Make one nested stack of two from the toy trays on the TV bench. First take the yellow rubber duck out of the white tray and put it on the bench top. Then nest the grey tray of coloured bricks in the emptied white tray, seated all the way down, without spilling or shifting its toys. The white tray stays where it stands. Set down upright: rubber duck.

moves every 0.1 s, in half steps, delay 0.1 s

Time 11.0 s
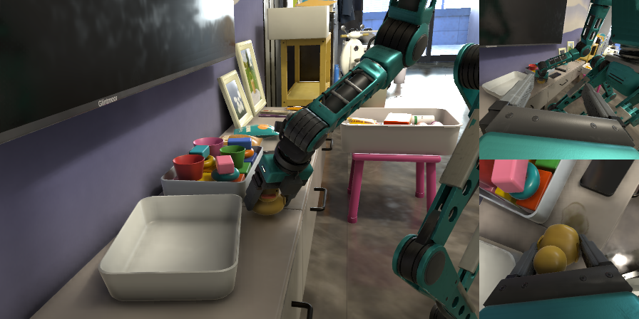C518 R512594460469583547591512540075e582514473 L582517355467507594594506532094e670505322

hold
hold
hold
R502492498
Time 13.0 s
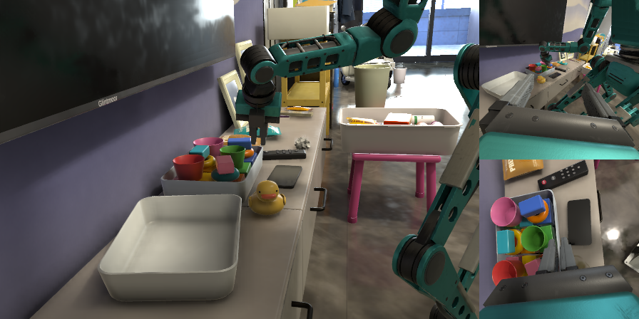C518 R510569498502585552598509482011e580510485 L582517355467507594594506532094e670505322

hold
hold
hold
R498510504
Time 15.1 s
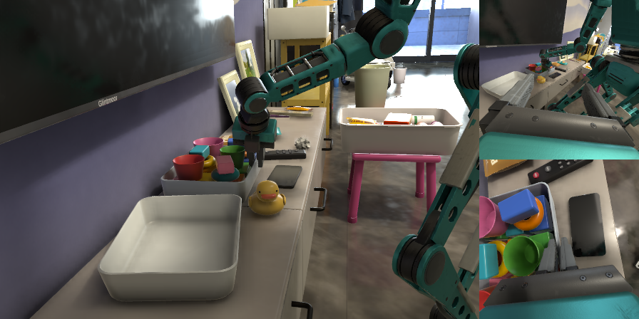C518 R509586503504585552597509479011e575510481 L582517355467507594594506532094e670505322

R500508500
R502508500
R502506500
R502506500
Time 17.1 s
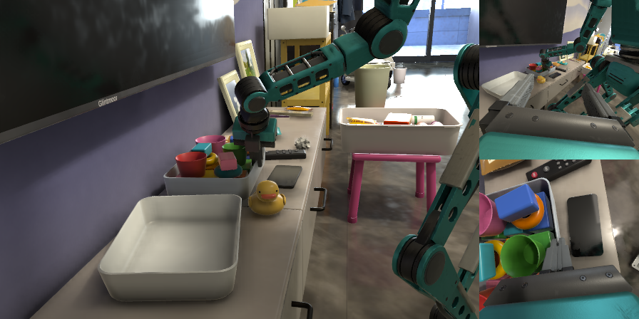C518 R510582503505586551598506479003e576510484 L582517355467507594595505532094e670505322

R498424500
R498428496
R496436488
R494452472500498504500
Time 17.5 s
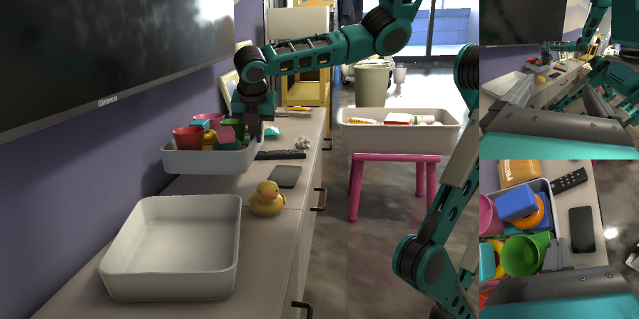C518 R510566502505586551598507479003e579509487 L582517355467507594595506532094e670505322

R492468454
R490484436498496504500
R488492426
R486496422498496504500
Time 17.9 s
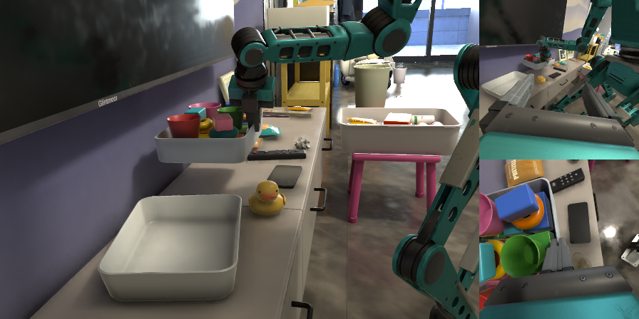C518 R508561491504586550598507481003e576510482 L582517355467507594594506532094e670505322

R486498420498494504500
R488498420498494502500
R488498420496496504500
R486498420496496504500
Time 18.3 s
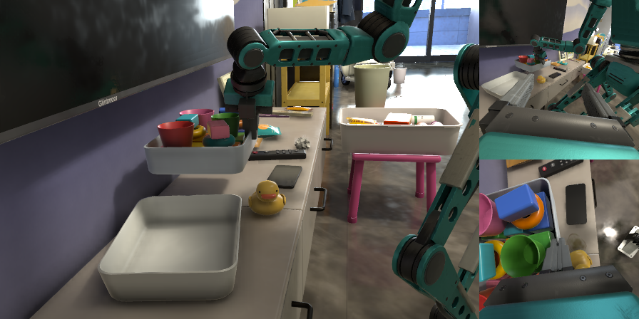C518 R505561473502587549599506485003e572512473 L582517355467507594594505532094e670505322

R486498420498496504500
R488496420498494506500
R488496420496494506500
R486498420496496504500
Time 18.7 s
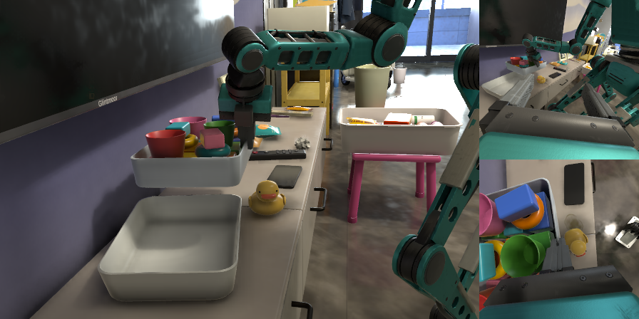C518 R503561456499588547599507488003e568513463 L582517355467507594594505532094e670505322

R486498420496496504500
R488496420496494504500
R488496420
R488498420498496504500
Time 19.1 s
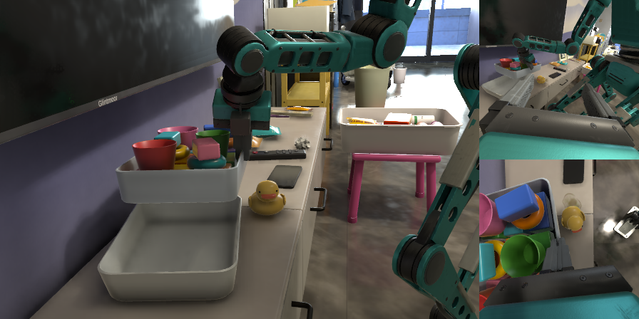C518 R500561438498589545599507491003e563512451 L582517355467507594594505532094e670505322

R488498420496494504500
R488498426
R488502436498496504500
R492510458
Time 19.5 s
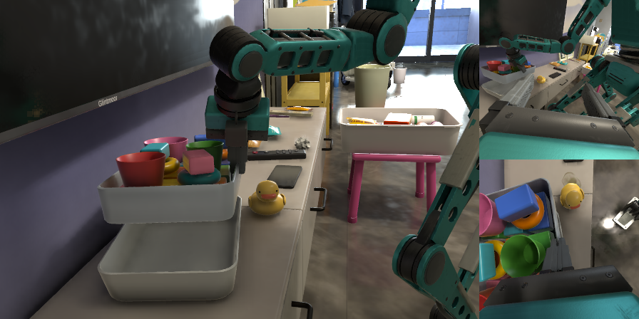C518 R498561421496590543600507494003e558508440 L582517355467507594594505532094e670505322

R496518476498498504500
R498524494
R498526500
R500528504
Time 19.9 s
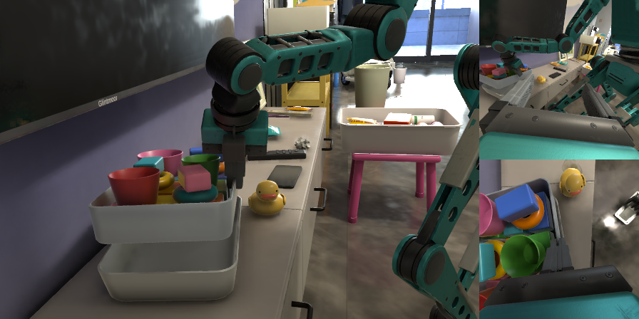C518 R497566417496591542600507495003e558508438 L582517355467507594594505532094e670505322

R500528504
R500528504
R498526502
R498522502
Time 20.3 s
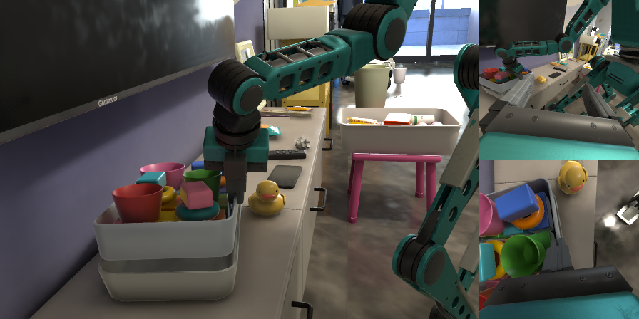C518 R497573418496591542600507495003e557507437 L582517355467507594594505532094e670505322

R500518502
R500512502
R498506500
hold
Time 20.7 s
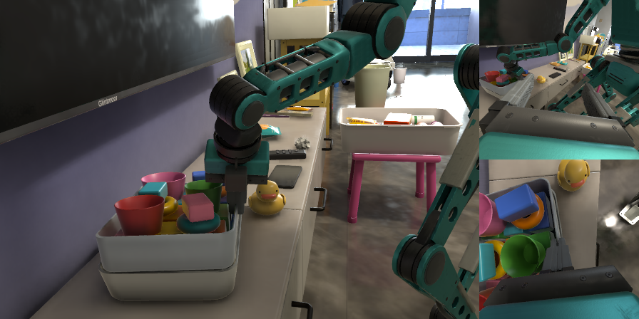C518 R497577419496591542600507495003e557507437 L582517355467507594594506532094e670505322

hold
hold
R500498500500500502500
hold
hold
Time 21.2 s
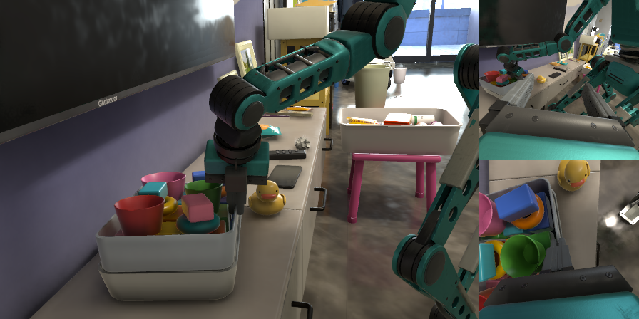C518 R497577419495590542600507495003e557507437 L582517355467507594594506532094e670505322

hold
R500500500500500500510
hold
hold
hold
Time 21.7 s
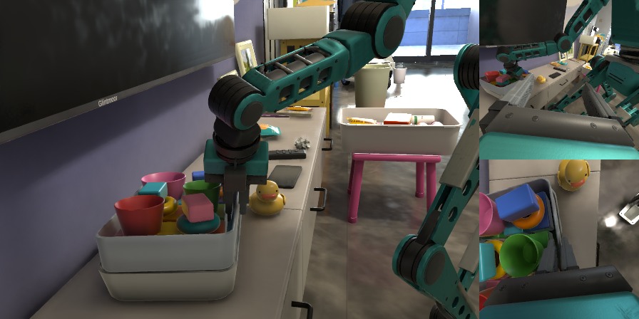C518 R497577419496590542600507495013e556507437 L582517355467507594594506532094e670505322

hold
R500488498500500502500
R500472494
R502446492
R504422492
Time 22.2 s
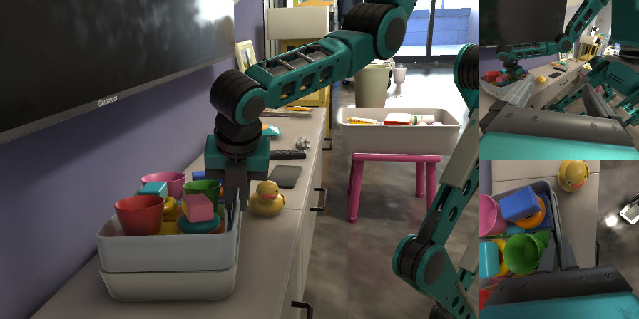C518 R497572418495590542600508495013e558508438 L582517355467507594594506532094e670505322

R512414504
R522416522
R530426538
R530434542500500500500e544518504
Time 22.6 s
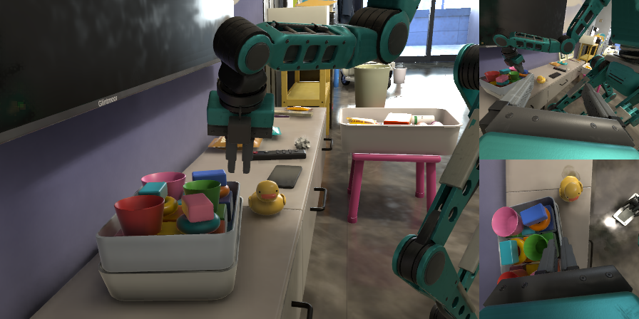C518 R500554420494591542600509495013e561511444 L582517355467507594595506532094e670505322

R530438544500500500540e574518450
R534438550500500498540e582510424
R530454544502502498540e556500444
R516480522504502498540e524498476
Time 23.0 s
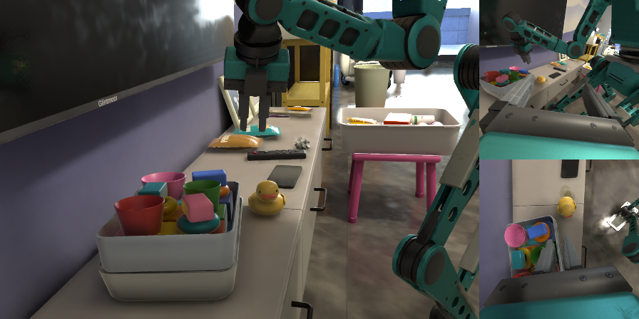C518 R507540430494591540600508495029e576513433 L582517355467507594595506532094e670505322

R502496506504500500540 L500500500
R498500500502500500540
R500500500500500500540
R500500500500500500534
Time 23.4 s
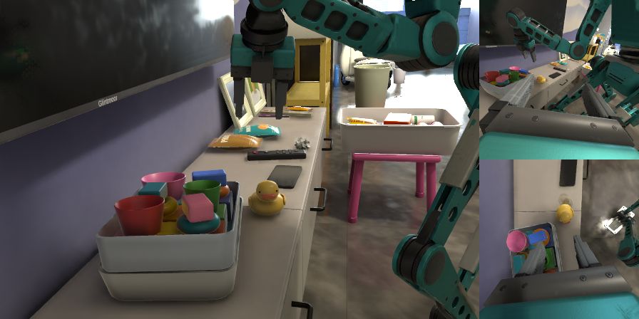C518 R508539431495591542600508495065e577513432 L582517355467507594594506532094e670505322

hold
hold
hold
hold
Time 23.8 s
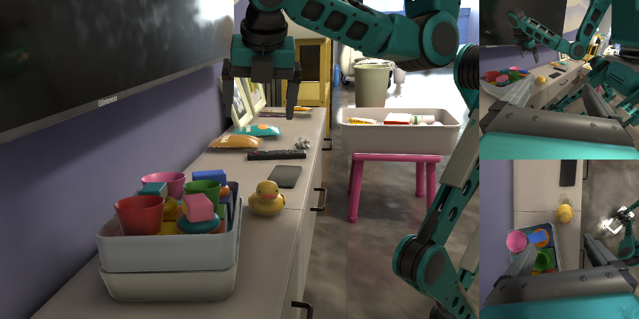C518 R508539431495591542600508495094e577513432 L582517355467507594594506532094e670505322

hold
hold
hold
hold
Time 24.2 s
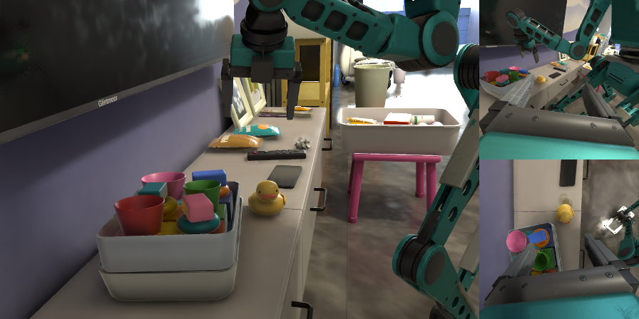C518 R508539431495591542600508495094e577513432 L582517355467507594594506532094e670505322

hold
hold
hold
hold
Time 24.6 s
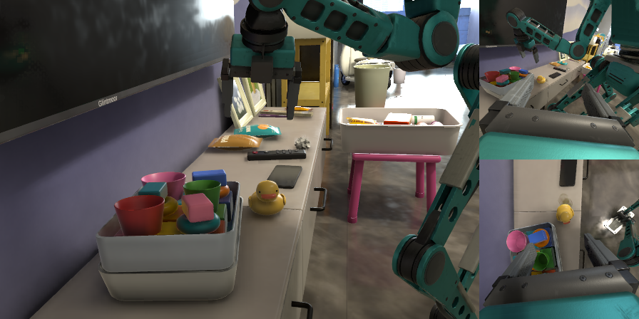C518 R508539431495591542600508495094e577513432 L582517355467507594594506532094e670505322

done
